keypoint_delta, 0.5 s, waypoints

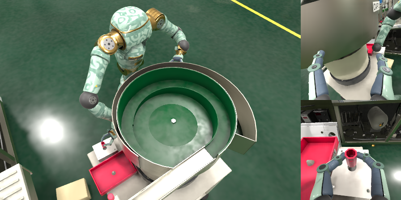R -262 1021 466, -73 41 -54, -60 -1 80, 14, tips 0 -12 96, 0 12 96. L 119 743 769, -38 7 -92, -86 35 38, 83, tips 0 50 96, 0 -49 97. Camera 1119, 0 80 60, 100 1 0

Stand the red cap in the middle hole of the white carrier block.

R497500497497513514513513493t500517491i500477489 L500500500
